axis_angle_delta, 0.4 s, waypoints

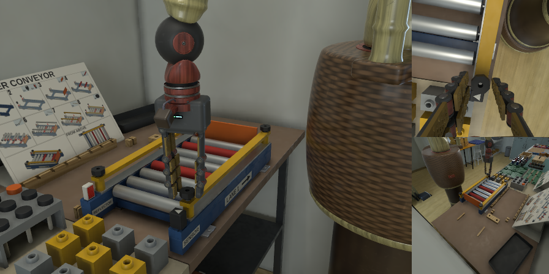R 221 407 133, 0 0 -100, -81 -58 0, 37. Base. Camera -318 766 487, 74 -56 -36, -61 -79 -2

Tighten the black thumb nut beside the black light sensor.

position: 0.3 -0.2 1.4; rotation: 0.00 -0.20 0.98 8.7
base: 0.0 0.0 0.0
